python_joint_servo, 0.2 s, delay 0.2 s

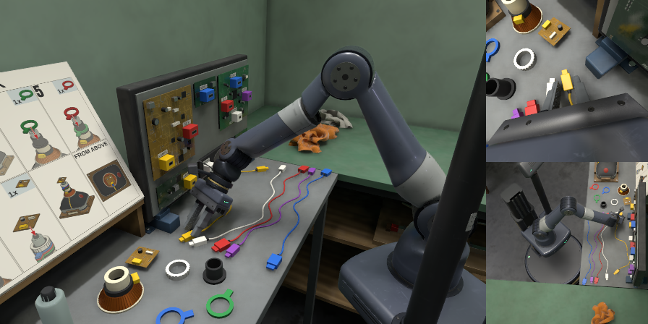R joints -46 45 82 53 45 -98, 354 491 25, -19 62 -76, 95 30 1, 27. Torso joints 441. Camera -341 629 552, 84 -34 -44, -37 -93 0
arm.servo_j([-0.808, 0.779, 1.433, 0.932, 0.780, -1.711])
arm.gripper.move(0.027)
torso.move(0.441)

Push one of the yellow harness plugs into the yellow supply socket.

arm.servo_j([-0.819, 0.799, 1.424, 0.943, 0.766, -1.718])
